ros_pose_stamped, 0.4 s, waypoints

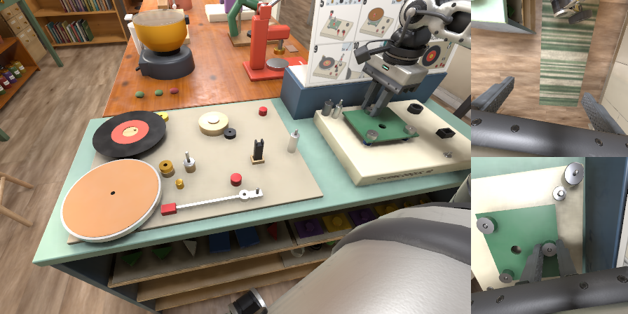R 309 -567 75, 0 0 -100, 96 -27 0, 22. L 291 350 210, 0 0 -100, -87 50 0, 110. Base. Head -32 48. Camera 107 -42 390, 57 -35 -74, -53 -85 0
right_pose: {position: {x: 0.3087, y: -0.5673, z: 0.0748}, orientation: {x: 0.798, y: 0.603, z: 0.000, w: 0.001}}
right_gripper: {position: 0.0220}
left_pose: {position: {x: 0.2905, y: 0.3503, z: 0.2104}, orientation: {x: -0.500, y: 0.866, z: 0.000, w: 0.001}}
left_gripper: {position: 0.1100}
base: {forward: 0.0000, left: 0.0000, turn_left: 0.000}
head: {pan: -0.558, tilt: 0.836}

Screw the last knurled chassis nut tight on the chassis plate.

right_pose: {position: {x: 0.3085, y: -0.5674, z: 0.0749}, orientation: {x: 0.806, y: 0.592, z: 0.000, w: 0.001}}
right_gripper: {position: 0.0320}
head: {pan: -0.555, tilt: 0.836}
